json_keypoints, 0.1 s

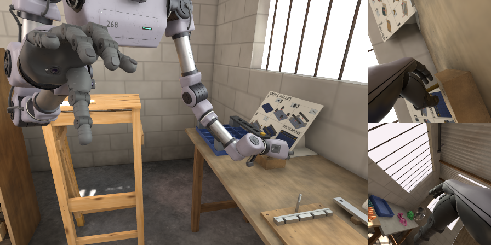R 484 -289 425, 83 -6 -56, 56 16 81, 96, tips 15 -12 123, 26 105 124, 5 106 125, -16 106 122, -40 102 103. L 397 542 68, -28 90 -34, -95 -30 0, 39, tips 15 -19 124, 23 -74 125, 5 -73 125, -11 -40 66, -27 -38 60. Base. Camera 722 -386 482, -68 67 -31, 69 72 3
{"right": {"points": [385.3, -281.9, 492.2, 452.0, -298.0, 377.9, 517.0, -279.2, 472.1], "thumb": [15.0, -12.0, 123.1], "index": [25.9, 105.5, 124.4], "middle": [5.0, 106.3, 125.3], "ring": [-16.1, 106.2, 121.7], "little": [-39.7, 102.1, 103.2]}, "left": {"points": [430.3, 434.2, 108.4, 368.5, 533.3, 68.0, 424.8, 550.9, 68.1], "thumb": [15.0, -19.2, 124.3], "index": [22.9, -73.6, 125.4], "middle": [5.0, -72.8, 124.9], "ring": [-11.3, -40.1, 65.8], "little": [-27.0, -37.5, 59.5]}, "base": [0.0, 0.0, 0.000]}

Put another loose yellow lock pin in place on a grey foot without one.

{"right": {"thumb": [15.0, -11.9, 123.1], "index": [25.9, 105.4, 124.4], "middle": [5.0, 106.2, 125.3], "ring": [-16.1, 106.2, 121.8], "little": [-39.7, 102.0, 103.2]}, "left": {"points": [430.3, 434.5, 107.2, 369.3, 533.7, 66.4, 424.5, 550.9, 66.6], "thumb": [15.2, -20.6, 124.3], "index": [23.1, -72.8, 125.4], "middle": [5.0, -72.6, 124.8], "ring": [-11.5, -40.2, 65.0], "little": [-27.3, -37.6, 59.1]}, "base": [0.0, 0.1, 0.000]}
